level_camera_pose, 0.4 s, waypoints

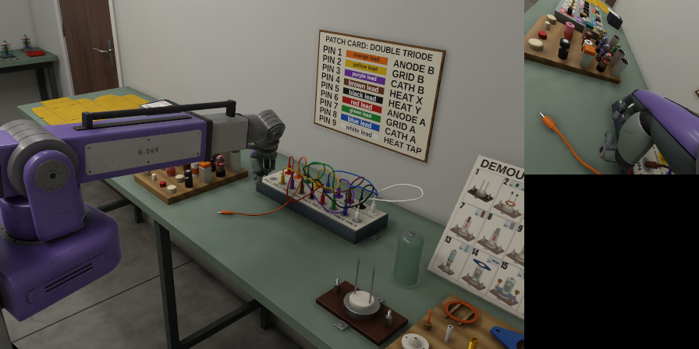R -9 625 1244, -1 99 -10, -12 10 99, 7, tips 18 29 104, 18 67 106, 6 36 86, -8 31 79, -18 33 71. Base. Camera 708, 0 43 90, 100 -1 0
R498656561499599490488510599007t500500500i500500500m500500500r500500500l500500500 B500500500

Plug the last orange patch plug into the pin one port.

R491660550487599495508506600007t500499500r500500499l501500500
